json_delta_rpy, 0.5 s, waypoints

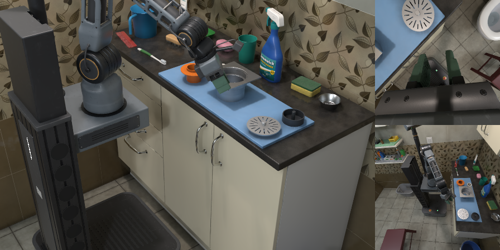R 285 -372 206, 35 -36 -87, -57 -82 10, 30. Base. Camera -567 -1389 965, 48 67 -56, 82 -58 0

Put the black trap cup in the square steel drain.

{"arm": {"position": {"x": 188.3, "y": -51.0, "z": -55.7}, "rotation": {"roll": 9.9, "pitch": 7.2, "yaw": 10.0}}}
